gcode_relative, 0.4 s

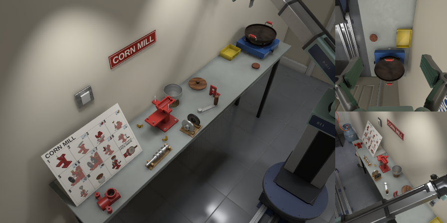R -165 -743 471, 0 0 -100, 0 -100 0, 96. Base. Camera 1322 -52 1275, -52 -44 -74, -64 77 0

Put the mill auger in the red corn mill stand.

M100 (base) 108.1 -4.6 -0.1
